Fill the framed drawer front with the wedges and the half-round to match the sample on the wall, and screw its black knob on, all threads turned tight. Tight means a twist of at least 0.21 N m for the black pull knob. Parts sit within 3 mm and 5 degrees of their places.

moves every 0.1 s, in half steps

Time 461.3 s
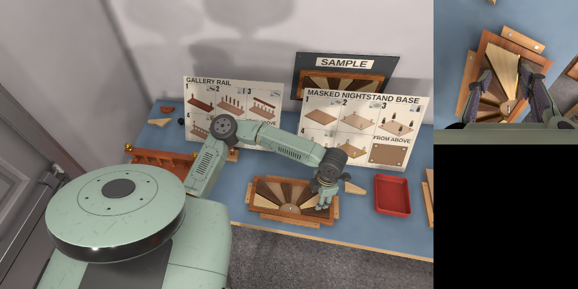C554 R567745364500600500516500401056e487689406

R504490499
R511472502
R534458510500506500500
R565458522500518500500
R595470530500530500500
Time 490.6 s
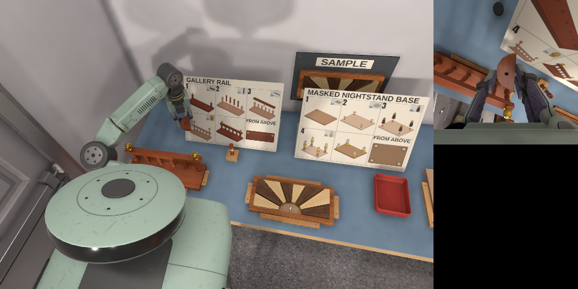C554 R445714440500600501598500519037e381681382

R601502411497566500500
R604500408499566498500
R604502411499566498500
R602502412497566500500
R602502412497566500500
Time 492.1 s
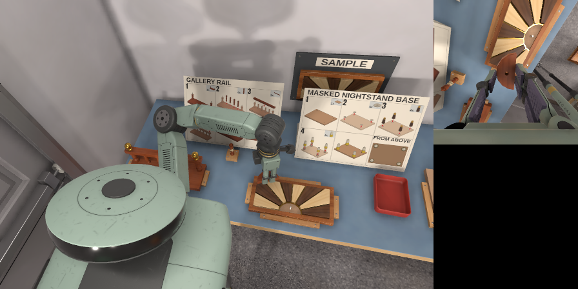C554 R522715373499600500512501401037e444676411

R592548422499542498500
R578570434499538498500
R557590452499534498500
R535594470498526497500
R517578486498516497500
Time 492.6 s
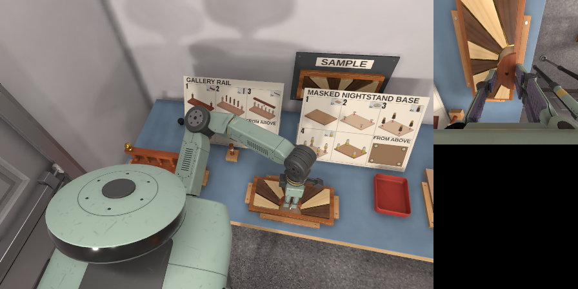C554 R539732358499600500480500402037e467681410

R505556494499508498500
R502528499
hold
hold
hold
R501500504
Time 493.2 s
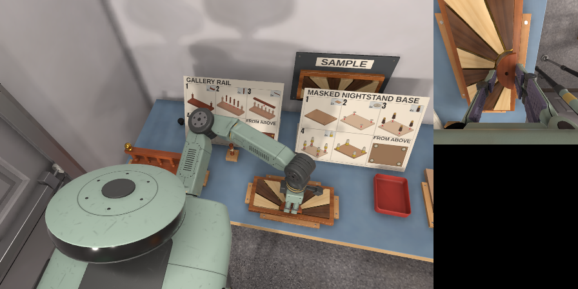C554 R540740357500600500476500403037e469685411

R500500507
R500502507
R500506503
R500508500
R500510500
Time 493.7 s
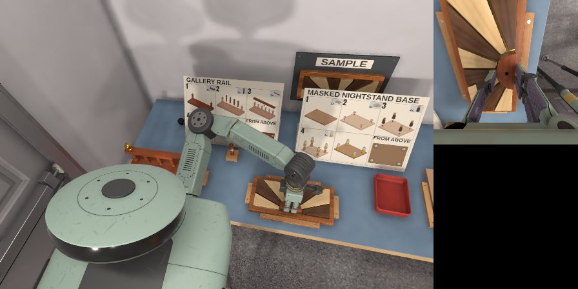C554 R540741358500600500476500403037e468685412

R500510500503500500500
R500512500505500504500
R502510499506500505500
R500510500506500505500
R500510500
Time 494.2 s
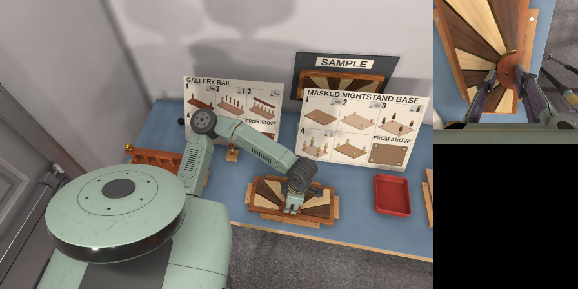C554 R540743358497600504476503403037e471684411

R499510498503500500500e506508501
R500508497
hold
R502502499497500500500
R500502500495500496500
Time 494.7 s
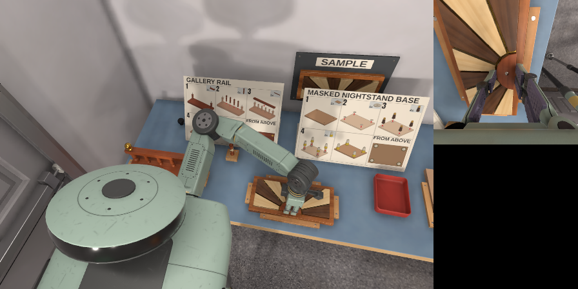C554 R541745358496600505476504403037e472686411

R500502500494500495500
R498502501494500495500
R498500501495502496500
R498500501
hold
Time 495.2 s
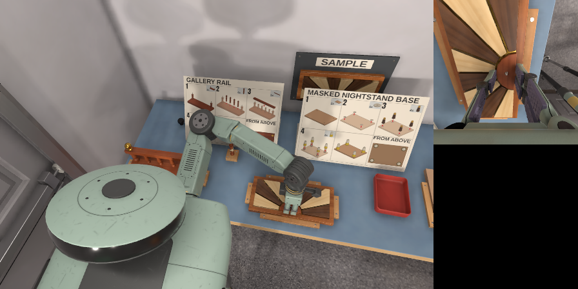C554 R540745358500600500476500403037e468688413

hold
R500500500500500500510
hold
hold
hold
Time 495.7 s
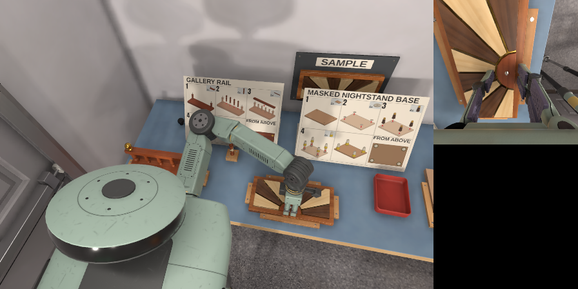C554 R540745358500600500476500403047e468688413

R498492501
R497470502
R491440509500496500500
R478412521500490500500
R460404536500484500500
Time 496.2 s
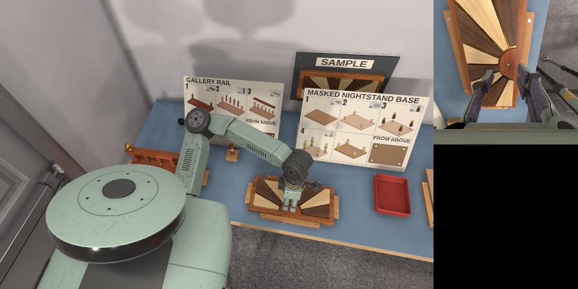C554 R538734360501600500479500402047e465683412

R436414555500478503500
R419432573500474503500
R407454584500470500500
R400472591500466500500e371514501
R399484592500462503500e374522496
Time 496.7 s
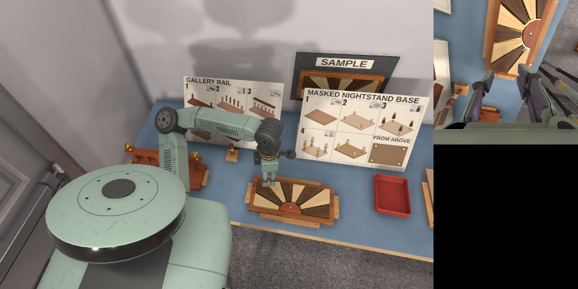C554 R518718378501600500502500400047e437680412

R397488593500460503500e376522485
R397490593501460502500e376512471
R395490594501458502500e375490449
R400490591500458503500e390488446
R399490589500456503500e408502450
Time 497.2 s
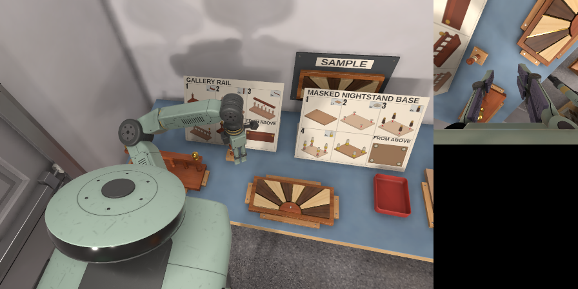C554 R492715401501600499537499407047e406682404

R396490592501454502500e413492440
R393492591501454502500e420482432
R392492587501456502500
R392496582501458502500
R388502580501458502500
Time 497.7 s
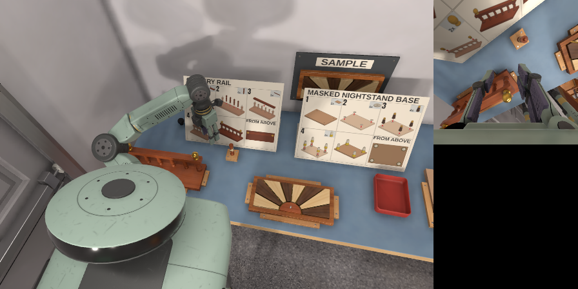C554 R466713423501600499570499428047e387682390

R384504575501458502500
R381508570501460502500e457506454
R381512568501462502500e467482447
R382514569501464502500
R389518575501468502500
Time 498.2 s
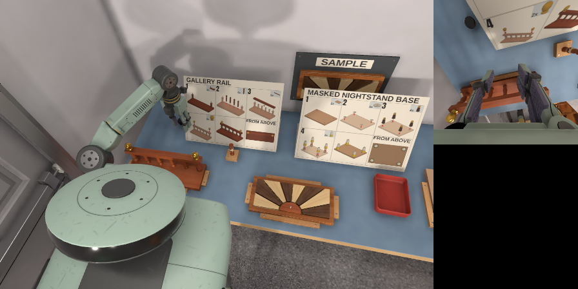C554 R436715441501600499590499456047e377681378

R404526589501470502500
R425532605501474502500
R463538617501480502500
R492552619502488503500
R512570602502494503500
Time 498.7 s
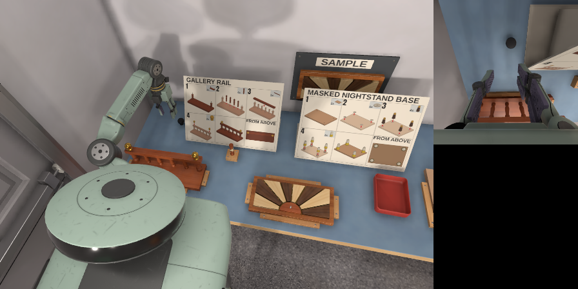C554 R420723468501600499597499475047e384686389

R516578574
R515572541
R510554517
R506530505
hold
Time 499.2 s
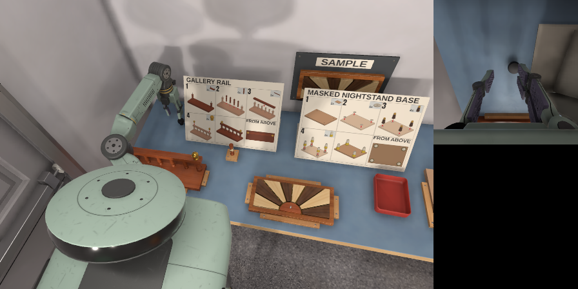C554 R423738478500600499597500476047e389693396

hold
hold
R512508496502500499497
R523516494
R526530491
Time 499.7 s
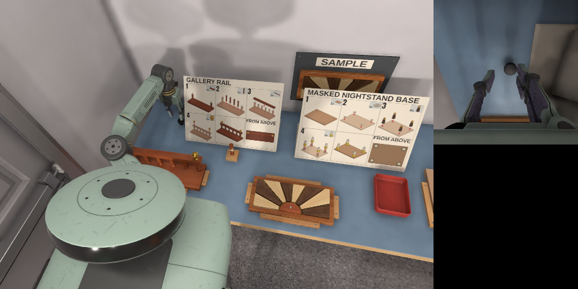C554 R426740477500600500597500476044e388694396

R521540492
R512540496
R504532499
R500516500
hold
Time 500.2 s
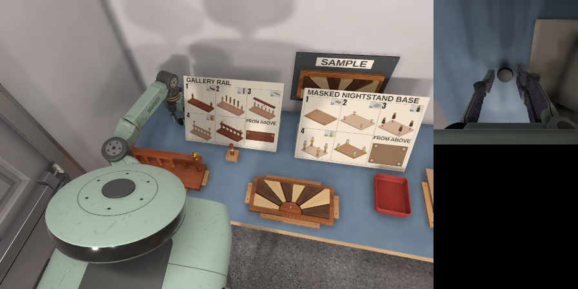C554 R428748476500600500597500476044e387698396

R500500500
hold
R500500500500500500460
R500500500500500500460
R500500500500500500460
R500500500500500500462
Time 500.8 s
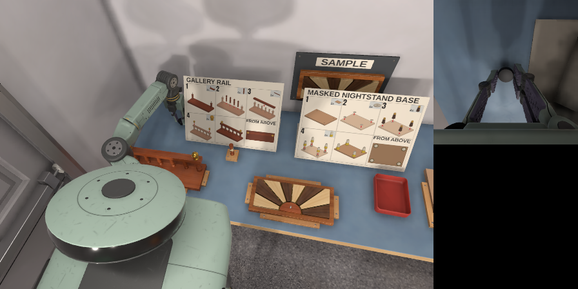C554 R428748476500600500597500476030e387698396

hold
hold
hold
hold
hold
